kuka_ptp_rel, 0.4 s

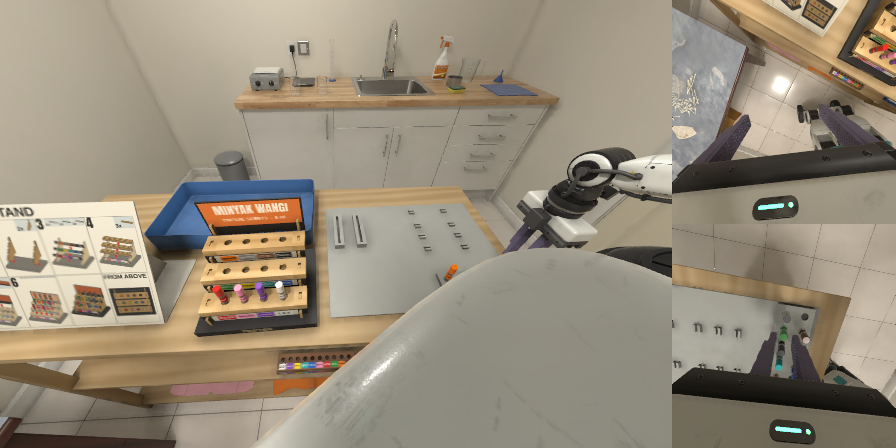R joints 73 129 -95 110 -86 69 -77, 134 -611 101, 0 0 -100, -84 55 0, 28. L joints 115 68 -87 110 -71 110 -133, 380 330 324, 0 0 -100, 0 -100 0, 128. Torso joints 391. Base. Head -37 45. Camera 135 -49 562, 56 -43 -71, -60 -80 0

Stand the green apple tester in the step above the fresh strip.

R: PTP_REL {A1 -0.11, A2 -1.80, A3 -4.28, A4 -0.99, A5 -1.41, A6 -4.26, A7 1.08}
